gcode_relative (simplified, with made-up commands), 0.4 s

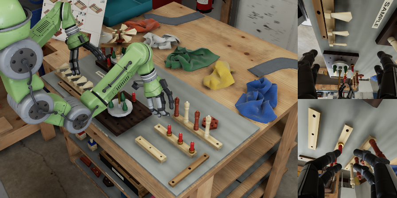R 533 -294 991, 17 -34 -92, 91 42 0, 27, tips 18 -21 147, 18 22 147, -18 21 147, -18 -21 146. L 492 140 1008, 4 -50 -87, 100 9 0, 126, tips 18 74 147, 18 -74 147, -18 -74 147, -18 74 147. Base. Camera -177 -999 1885, 51 57 -64, 73 -68 -2

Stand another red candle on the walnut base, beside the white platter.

T1 G91 G1 X-6.0 Y-40.7 Z-30.4 A-1.7 B-1.0 C-9.8 S27.5
